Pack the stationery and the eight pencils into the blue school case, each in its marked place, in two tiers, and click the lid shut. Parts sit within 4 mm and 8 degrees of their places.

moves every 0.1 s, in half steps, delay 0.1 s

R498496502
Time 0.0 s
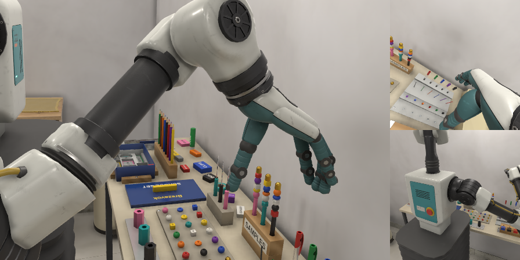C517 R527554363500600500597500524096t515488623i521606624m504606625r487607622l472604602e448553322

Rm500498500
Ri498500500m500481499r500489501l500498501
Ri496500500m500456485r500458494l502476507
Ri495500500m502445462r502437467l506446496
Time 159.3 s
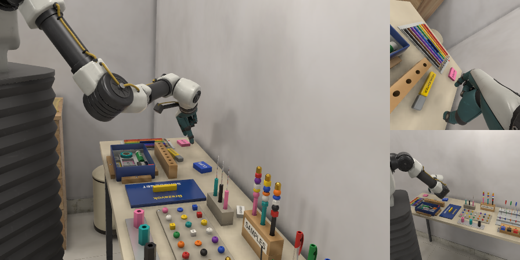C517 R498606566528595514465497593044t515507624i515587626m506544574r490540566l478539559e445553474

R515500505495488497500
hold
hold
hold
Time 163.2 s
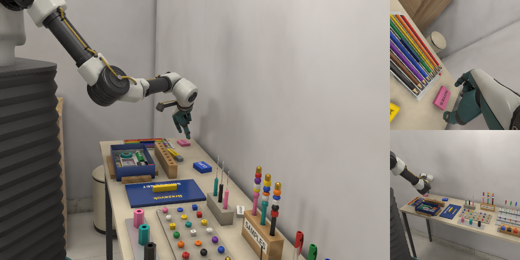C517 R492613599528595513458500591044t515507624i515587626m506544574r490540566l478539559e435554516

R496514501498500500500
R496532503
R496540503
R498534502
R498520500
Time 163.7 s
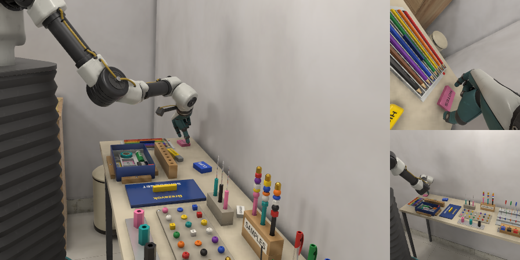C517 R492620599528595513458500591044t515507624i515587626m506544574r490540566l478539559e434555520

R498506498
hold
R498496498
hold
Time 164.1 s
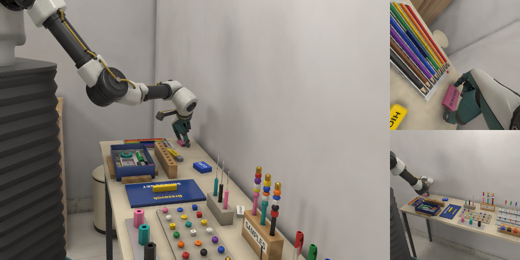C517 R492622599528595513458500591044t515507624i515587626m506544574r490540566l478539559e433556521

Rt500513500i500491500
hold
Ri500491500
Rt500498500i500500499
Rt501501499i501495499m500500499
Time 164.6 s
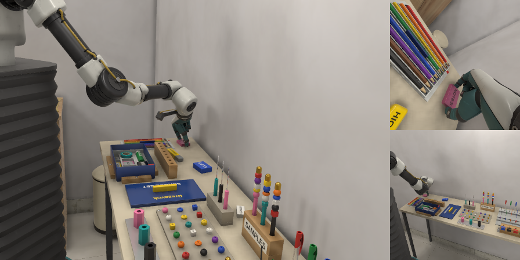C517 R492622599528595513458500591031t514516625i515580626m506544574r490540566l478539559e433556521

Rt501507499i501491499m500500497r500500497l501501498
Rt501511498i501489499
Rm500500497r500500497l501501497
R498488500t501513499i501489499m500500497r500500497
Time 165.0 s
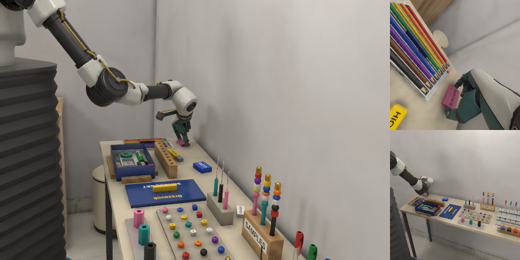C517 R492622599528595513458500591031t515515624i515578625m506544572r490540564l479540558e433556521

R498472500i501488499m500500497l501500498
R498452500t500512499m500500497r500500497l500500498
R498436498m500500497l500500498
R498434498m500500497r500501497l500500498
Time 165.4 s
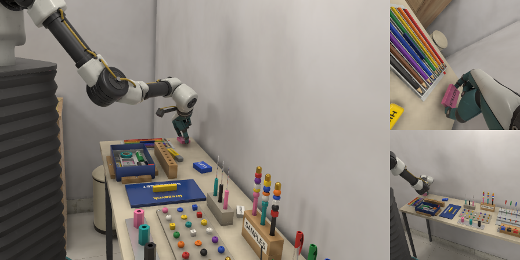C517 R492618599528595513458500591030t515516624i515578626m507544568r490540561l479540555e434555518

R498444500
R498464500m500500497r500501498l500501498
R496482501
hold
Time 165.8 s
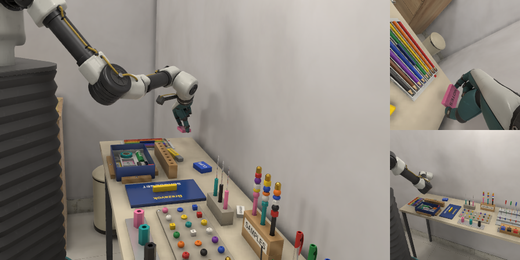C517 R492607599528595513458500591030t515516624i515578626m507544565r490541558l479540553e437552514

Rm500501499r500501499l500501499
hold
hold
Rr499501499l500500499 B497497500
B491492500
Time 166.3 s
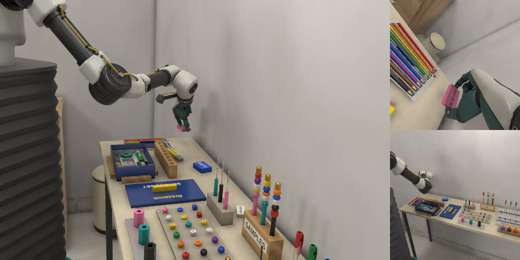C517 R492607599528595512458501591030t515516624i515578626m507545563r490542556l478542551e437552513

B484485500
B478479500
R501496492 B474475500
B471473500
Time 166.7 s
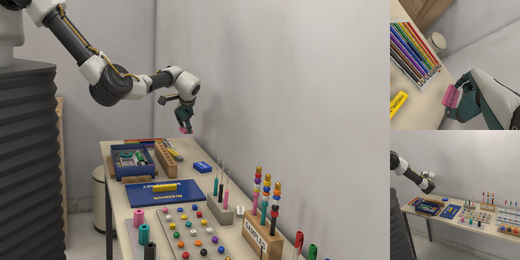C517 R495607588528595513458501591030t515516624i515578626m507545563r489543556l478542551e441552502

B470472500
B471472500
B473474500
B477478500
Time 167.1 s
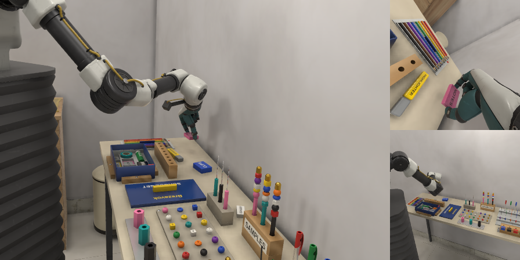C517 R500606574528595513458500591030t515516624i515578626m507545563r489543556l478542551e445552491

B482483500
B488489500
hold
hold
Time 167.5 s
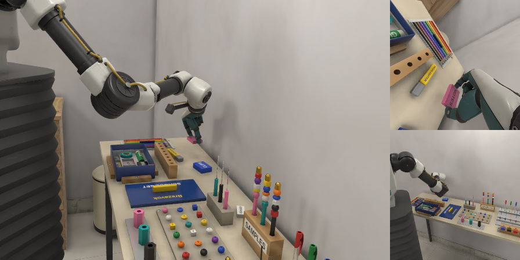C517 R502607564528595513458500591030t515516624i515578626m507545563r489543556l478542551e448552480

hold
hold
hold
hold
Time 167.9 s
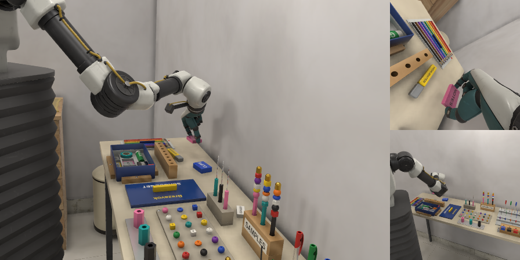C517 R502607566528595512458501591030t515516624i515578626m507545563r489543556l478542551e448552480

hold
hold
hold
hold
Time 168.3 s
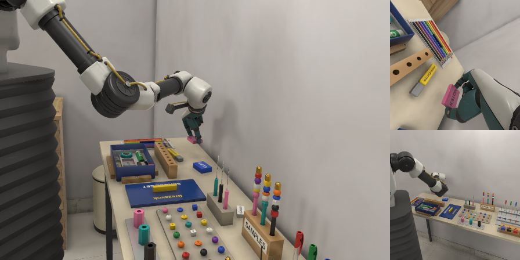C517 R502607565528595513458500591030t515516624i515578626m507545563r489543556l478542551e448552480

R480494491500500502500
R458492479503502506500
R430488462506504511500
R406484452507504515500
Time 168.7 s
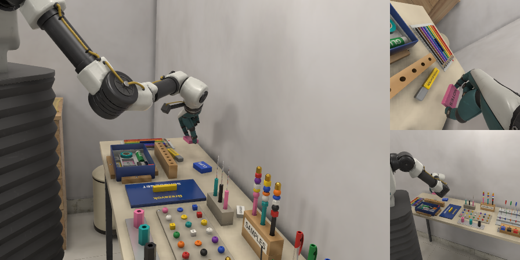C517 R495606561525596514459497591030t515516624i515578626m507545563r489543556l478542551e447551470

R391482444507506517500
R382484442507508517500
R378490440507508515500
R376498441508508511500
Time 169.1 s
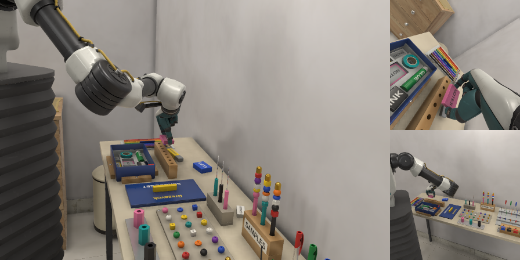C517 R475603551516597517464489593030t515516624i515578626m507545563r489543556l478542551e447543453

R381510446511508506500
R392518452512508500500
R416518464509508496500
R443514476506506497500
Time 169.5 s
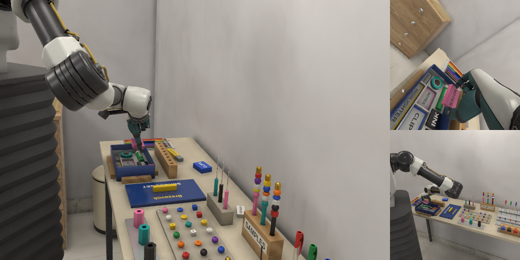C517 R450606539515596525470481593030t515516624i515578626m507545563r489543556l478542551e433538433

R472508489502502498500
hold
hold
hold
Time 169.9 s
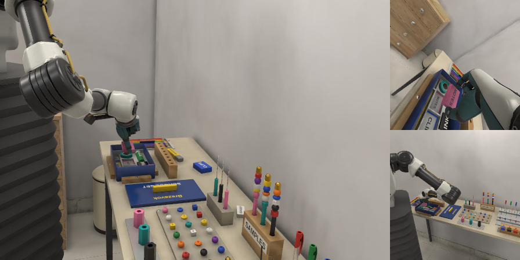C517 R447607538517595525471480594030t515516624i515578626m507545563r489543556l478542551e428540431

hold
hold
hold
R499500504
hold
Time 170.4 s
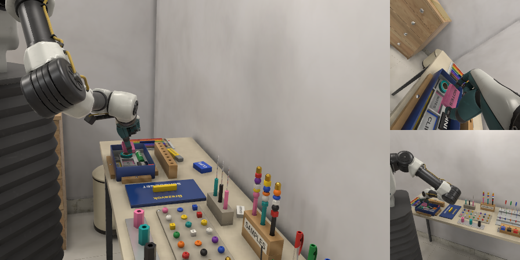C517 R447607538517595525471480594030t515516624i515578626m507545563r489543556l478542551e428540431

hold
hold
R498518502
R496538503502502500500
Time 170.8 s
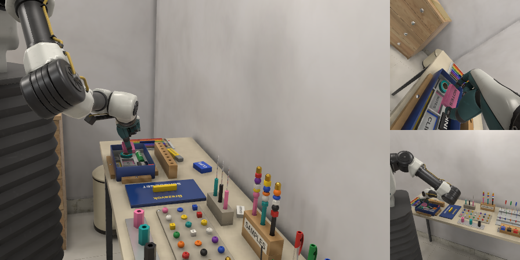C517 R447607538517595525470480593030t515516624i515578626m507545563r489543556l478542551e427541432

R497546505
R497540505
R500528502
R504518499
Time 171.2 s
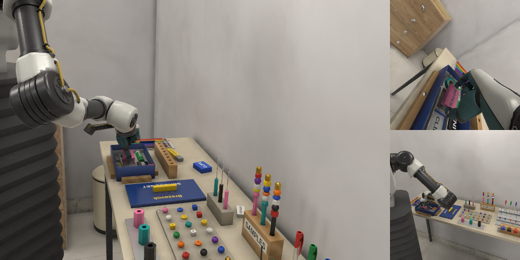C517 R447616538517595526471479594030t515516624i515578626m507545563r489543556l478542551e420547434

hold
hold
hold
Rt501509499i501491499
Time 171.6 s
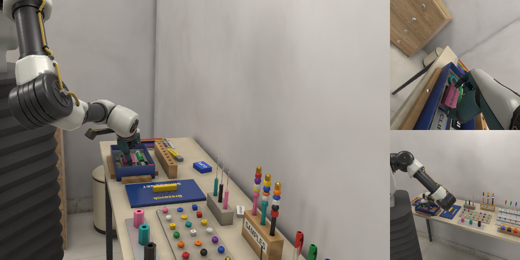C517 R447618538517595526471480594031t515516624i515579626m507545563r489543556l478542551e420548435

Rt500503500i500497500
Rt500499500i500501500
Rt500497500i500503500
Rt500495500i500505500
Rt500496500
Ri500501500m500499503r500499502l501499502
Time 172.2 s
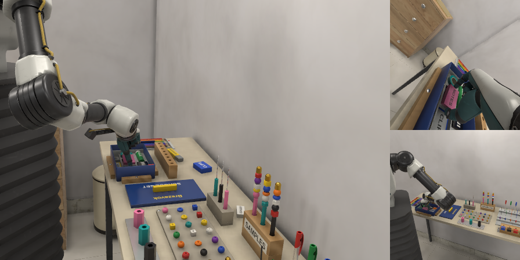C517 R447618538517595526471480594035t515513625i515582626m507545563r489543556l478542551e420548435

Rm500499507r500499504l500499503
R498496502m500498507r501497505l501497504
R498484502m500500506r500499506l501499505
R498470502m500500505r500500504
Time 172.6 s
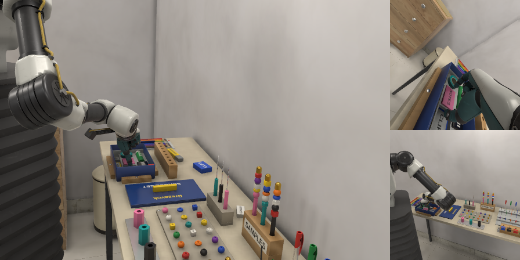C517 R447618538517595526471480594038t515511625i515583626m507543569r490541560l478540554e420548435

R500452502r500500504l501500503
R500440502r500500502l500500502
R498444502r500500502l500500502
R497458505r500500501
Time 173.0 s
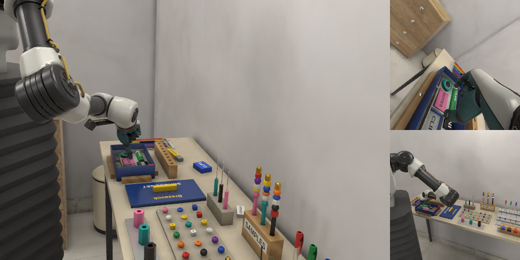C517 R447609538517595526471480594038t515511625i515583626m507543574r490540565l479539558e426542431

R497476505
hold
hold
hold
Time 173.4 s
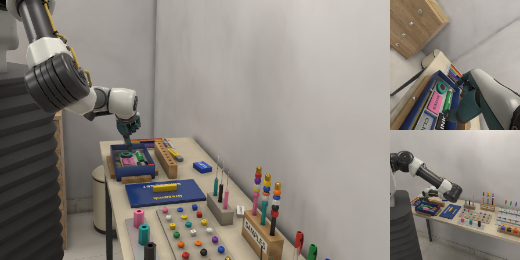C517 R447604538517595526471480594038t515511625i515583626m507543574r490540566l478539559e430537430

hold
R501498504
R503498504
hold
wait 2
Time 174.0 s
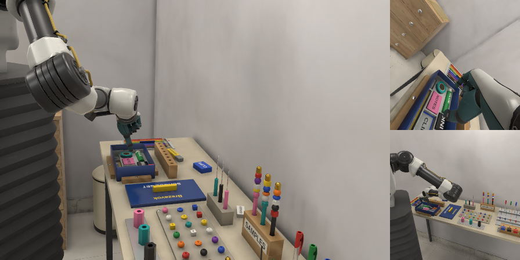C517 R448604538517595526471480594038t515511625i515583626m507543574r490540566l478539559e431537430

R518498501497494492500t500493500i500507500
R544500498493488483500
R577502497489478472500
R601504498489474463500
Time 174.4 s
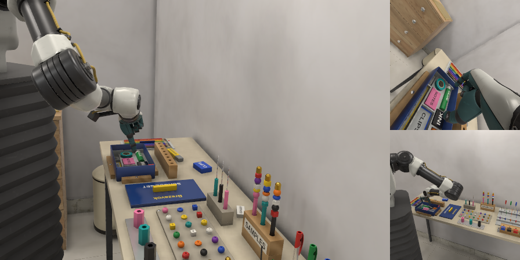C517 R452604537521595525467483593045t515506625i515588626m507543574r490540566l478539559e435534431

R620508503492474465500
R629512508495478472500
R633518507497488484500
R633520505499498492500
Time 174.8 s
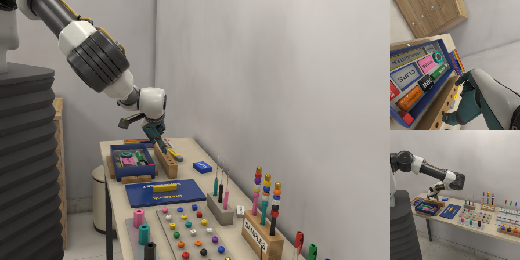C517 R475606537537589525449498586048t515503625i515590626m507543574r490540566l478539559e450526438

R622520499
R609520497500504500500
R585516497500506500500
R555510498
